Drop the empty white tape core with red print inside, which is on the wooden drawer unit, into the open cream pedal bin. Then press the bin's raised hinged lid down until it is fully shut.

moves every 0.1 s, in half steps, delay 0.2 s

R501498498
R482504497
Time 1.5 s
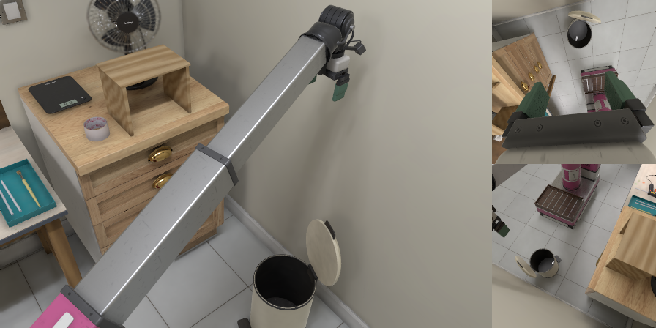C541 R561655505500600500564500423094e546613486

R455514493
R423524491501500498500
R406532488
R393536485502500497500
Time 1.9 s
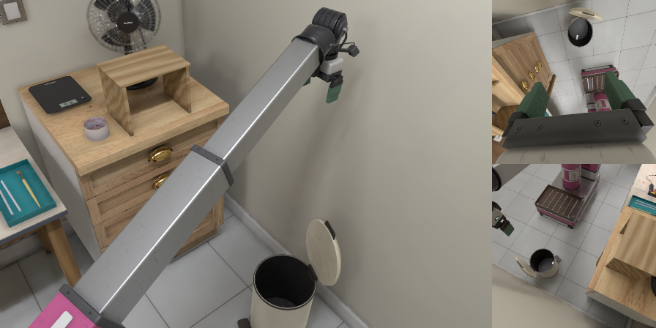C541 R555657504500600500564500423094e542615486

R390536485
R390536485503500500500
R390538485503500500500
R390538485501500498500
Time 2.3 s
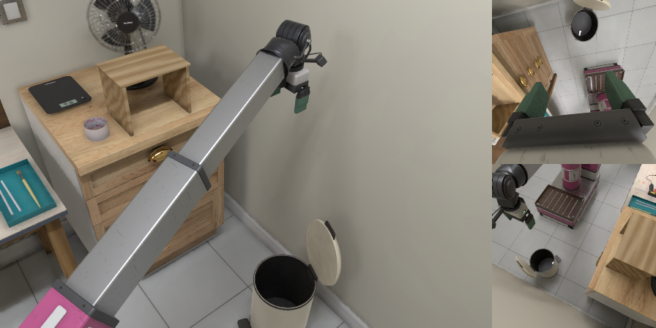C541 R530665501502600501564500423094e516624481

R390536485501500498500
R391536487501500498500
R390538485501500498500
R390538485501500498500
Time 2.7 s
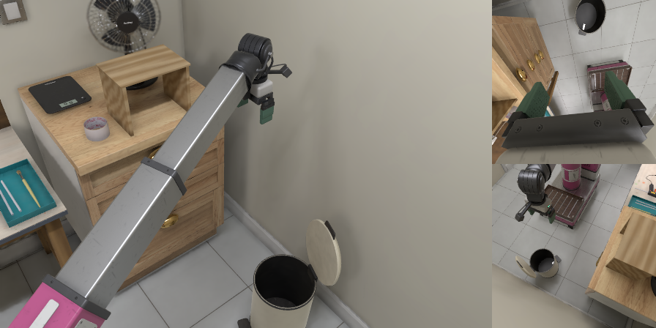C541 R510672499504600502564500423094e499630477

R391536484503500500500
R390534485503500500500
R391536487503500500500
R391536487501500498500
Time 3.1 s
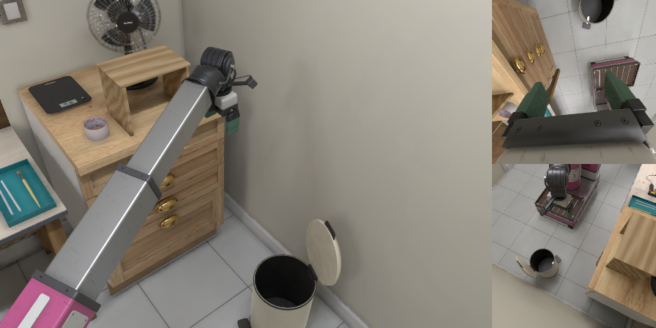C541 R487680496505600504564500423094e477638473

R390536485501500498500
R391536487501500498500
R392536489503500500500
R391534494503500500500
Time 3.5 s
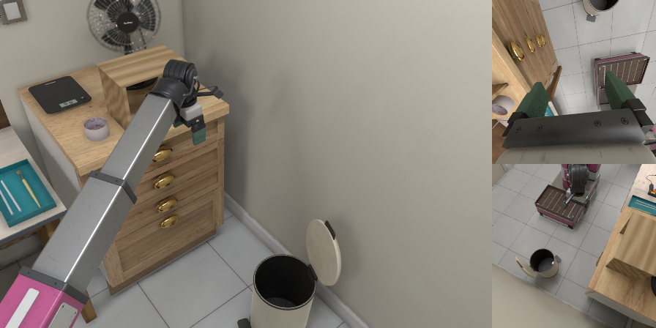C541 R464688493507600505564499423094e455645469

R387532498501500498500
R388530504502500497500
R389526510
R390524518503500500500
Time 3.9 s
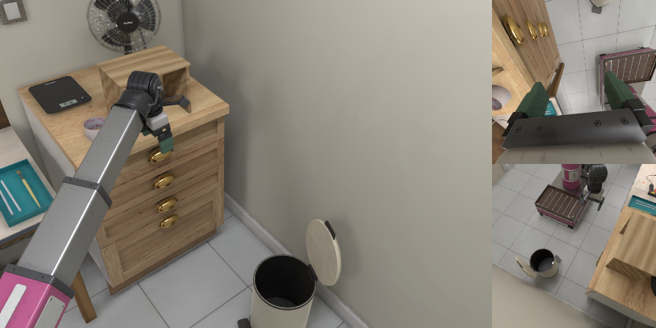C541 R438697493509599506564499423094e428654466

R390522528503500500500
R392518538
R396512546501500498500
R400506557502500497500
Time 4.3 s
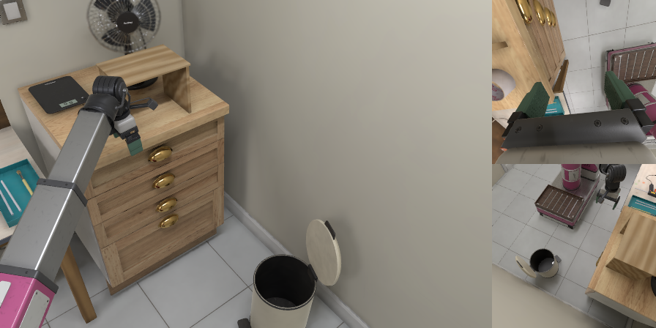C541 R415702498510599508564500423094e407659470

R406502566
R416496576503500500500
R424490585503500500500
R432484591504498498500
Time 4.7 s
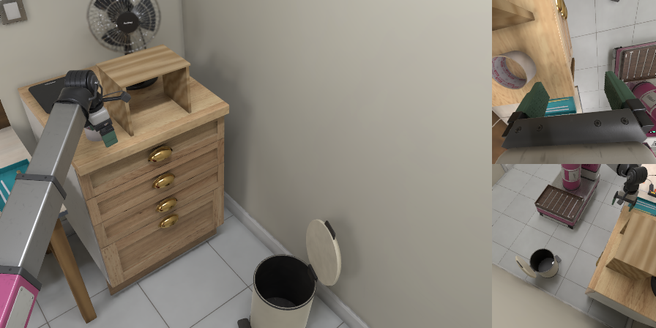C541 R397703509512599509563499423094e393660479

R440482593
R453482580501500498500
R468484561
R482488536
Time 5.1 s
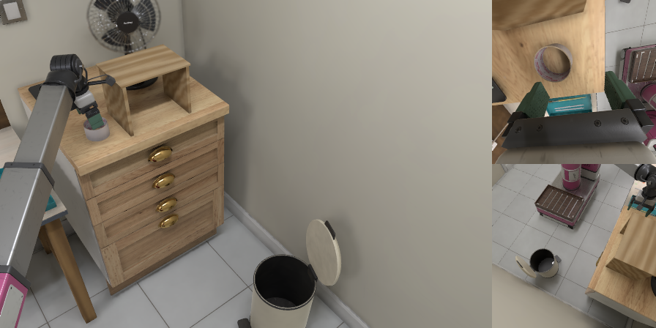C541 R384700528513599511564500423094e379658496

R493494515
hold
hold
hold
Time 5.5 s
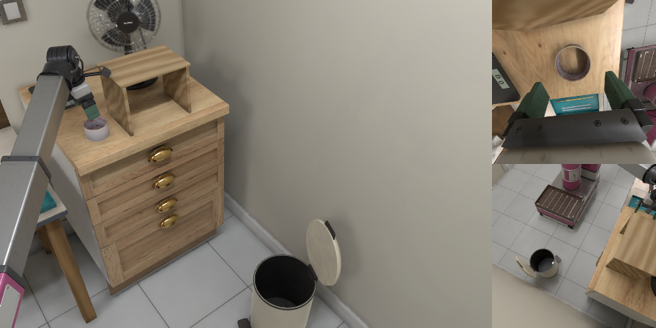C541 R380699535513599511564500423094e374656505

hold
hold
R504494498
hold
R504494498
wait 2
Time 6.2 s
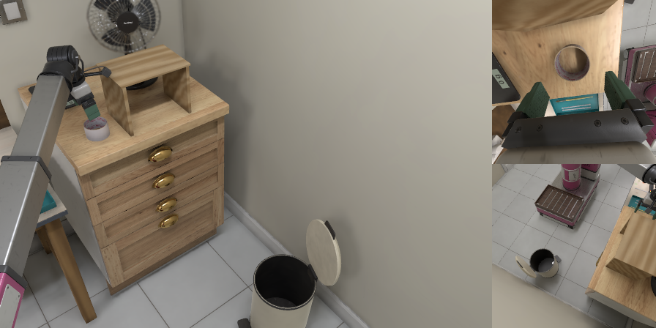C541 R380699535513599511564500423094e374655505

R503520502
R505544506
R507560508
R507562508
R508562506
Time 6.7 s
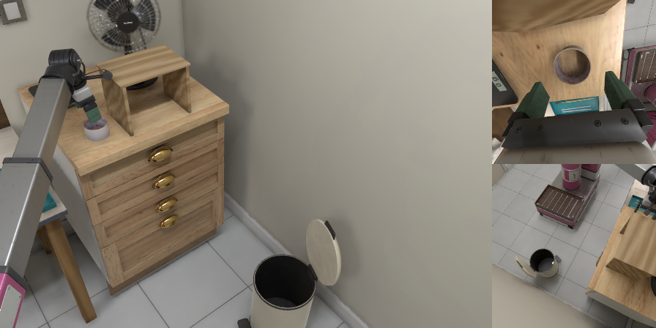C541 R381703535513599511564500423094e375660505

R509556507
R509546505
R506536505
R504518501
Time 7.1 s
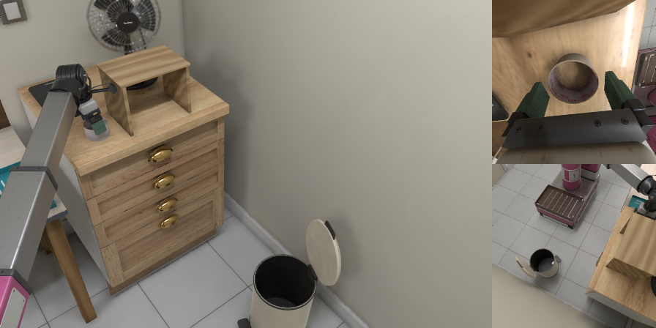C541 R382716537513599511564500423094e376671507

hold
hold
R500496500502500501480
hold
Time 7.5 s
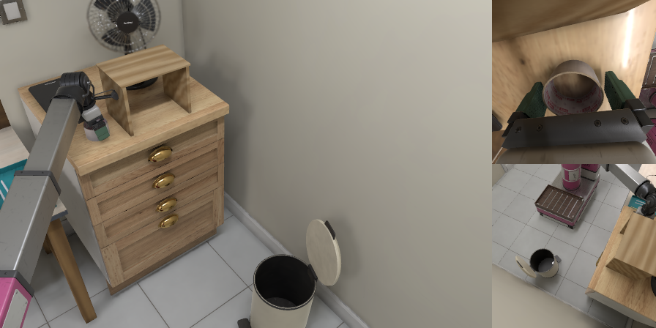C541 R383721538513599511564500423094e377676507

R501498498500500500500
hold
hold
hold
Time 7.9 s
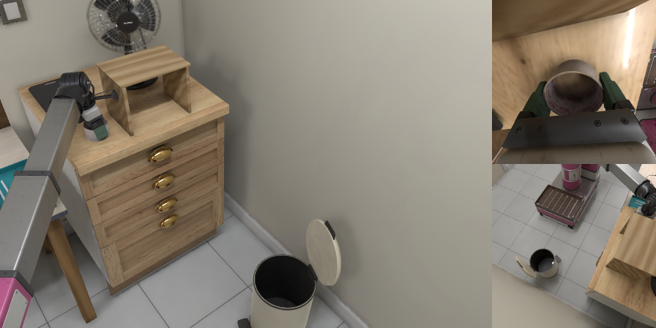C541 R383721538513598511564500423077e377676507

R501498498500500500496
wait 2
R498468496
R497436488
R507414468500496500500
R525416446500490500500
R548444426497486500500
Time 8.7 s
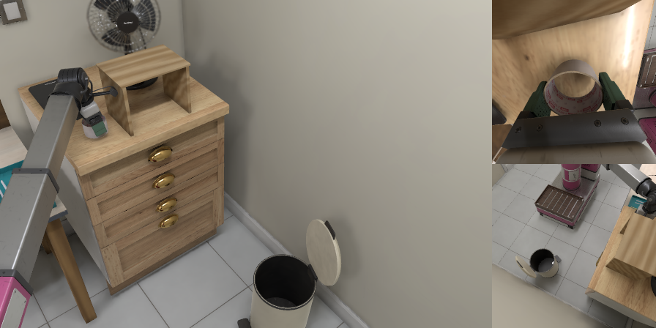C541 R382713536513598511564500423077e377667504

R565476413497484500500
R575498406497482500500
R576504405497482500500
R578510409497482500500
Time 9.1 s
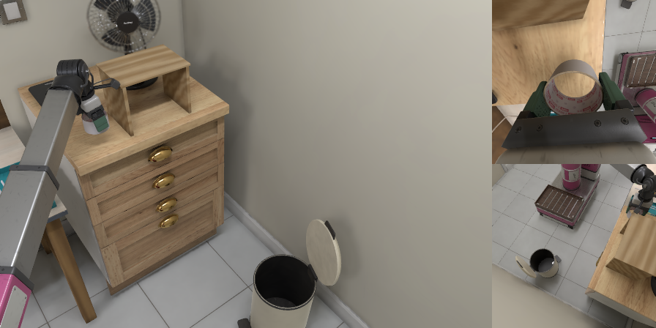C541 R392704521512599511571499430077e388661488

R582516414497480500500
R586526422497480500500
R590536430496480502500
R591546442497480500500
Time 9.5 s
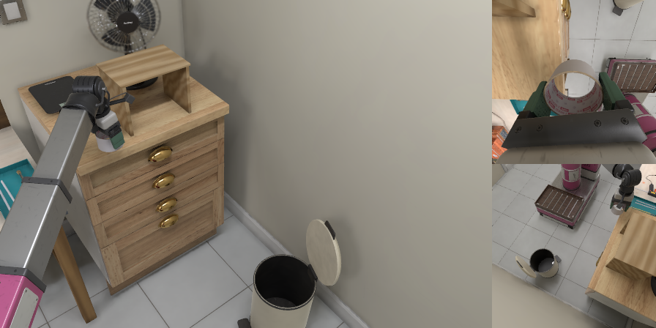C541 R408707502510599511581499441077e403665471

R595552450497480500500
R593560458496480499500
R593566466497480500500
R590568472497480500500
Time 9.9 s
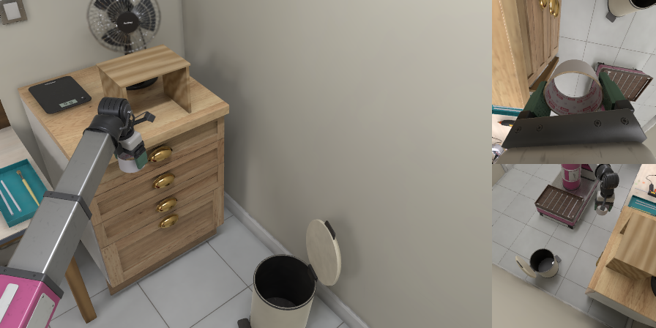C541 R424716492508599510587498451077e416672463

R592572476497480500500
R590572482497480500500
R589576486497480500500
R589576490497480500500
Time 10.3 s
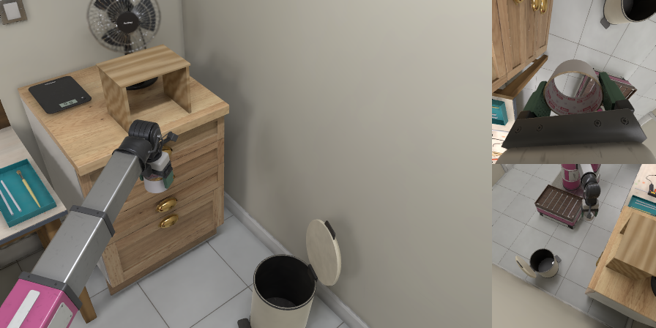C541 R443731486506599509594498465077e434685457

R587578492497482500500
R586580493497482500500
R585580495497482500500
R585580498497482500500
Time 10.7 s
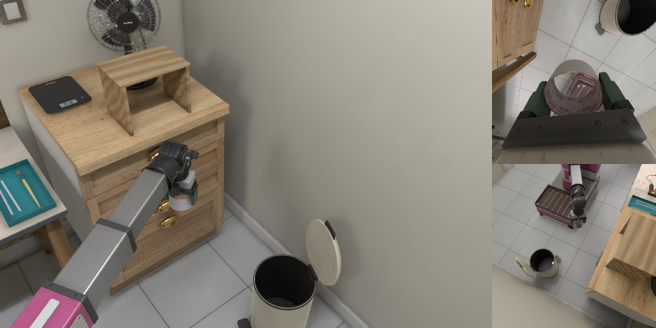C541 R461747483504600508598498478077e450699456

R585580498497482500500
R585580498497482500500
R586580496497482500500
R585580498498482499500
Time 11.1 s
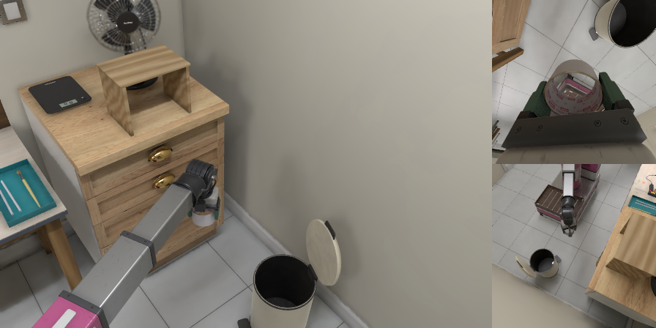C541 R481766483502600506600498493077e471718458

R586580496498482499500
R585580498497482500500
R586580496497482500500
R585582498497482500500
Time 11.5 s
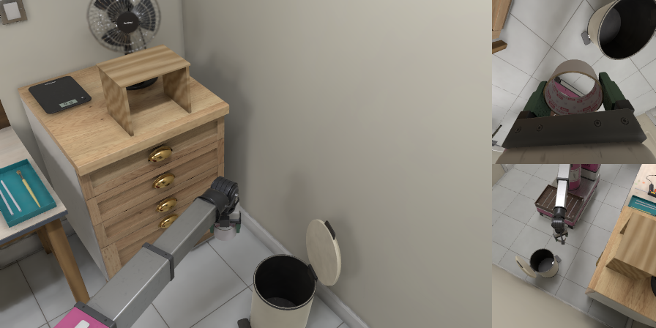C541 R498784482501600504600498506077e487734459

R585580498497482500500
R582582498497484500500
R580584499497484500500
R577590499498486499500
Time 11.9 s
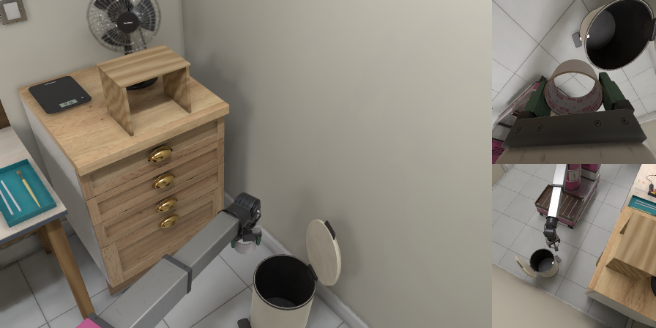C541 R516801482500600502598499519077e504749460

R574590499498488499500
R567594502498492499500
R564594502497492500500
R560598504
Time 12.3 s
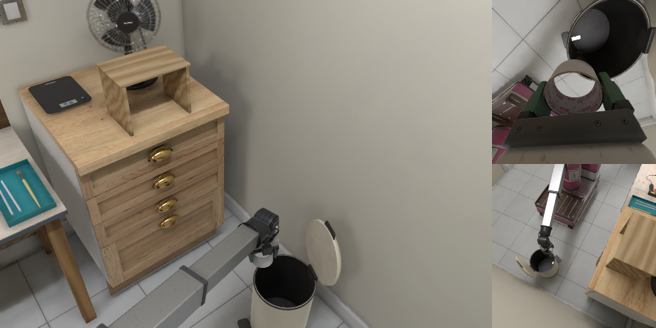C541 R529817482500600501596499527077e515762461

R558598504500496500500
R553598503
R548592504
R536576505
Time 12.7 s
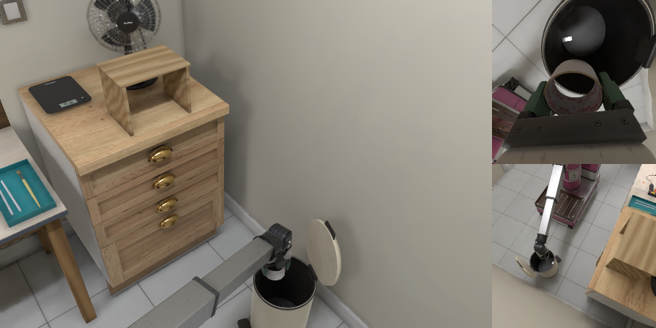C541 R542838482500600500595500531077e527781464

R526554502
R513526500
R506506499
hold
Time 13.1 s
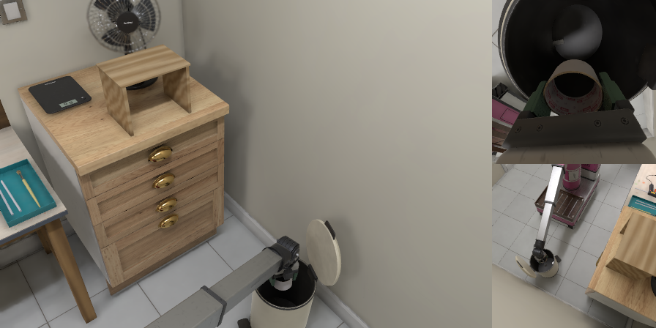C541 R550855483500600500595500532077e535797465

hold
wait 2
R497498500
hold
R499498502
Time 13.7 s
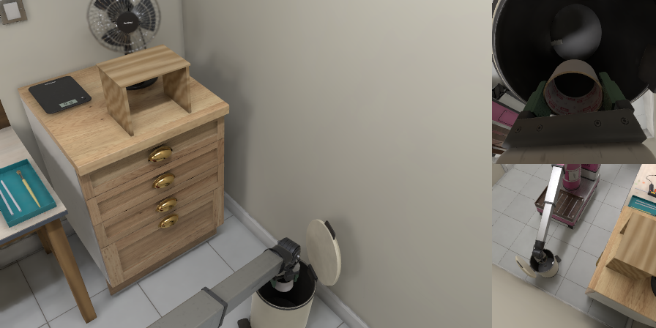C541 R550855483500600500595500532077e535797465

hold
hold
R500498500500500500518
hold
hold
